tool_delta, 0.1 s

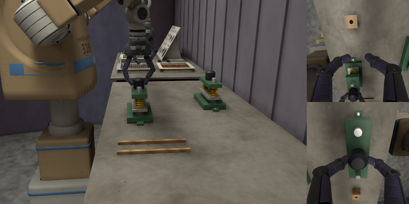R -53 231 997, 1 100 1, -100 1 -4, 33, tips 0 -25 145, 0 25 146. L -41 188 1201, 0 100 0, 100 0 7, 30, tips 0 23 146, 0 -23 146. Base. Camera 360, 0 30 95, 100 0 0

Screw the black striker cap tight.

R501500500500500511485t500514496i500480493 L500500500500500500501i500499500 B500500500
